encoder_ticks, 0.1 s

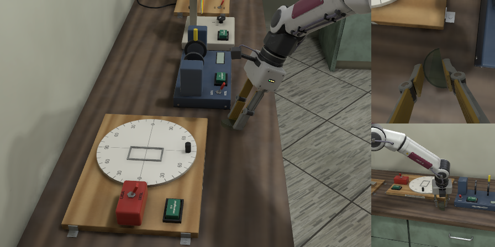R joints 17 50 78 31 52 -99, 660 -78 28, 18 36 -91, 89 -46 0, 34. Camera 49 597 711, 61 -50 -61, -64 -77 -1
2240,2620,2933,2397,2637,925,34

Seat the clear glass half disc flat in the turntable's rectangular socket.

2240,2620,2933,2397,2637,925,26
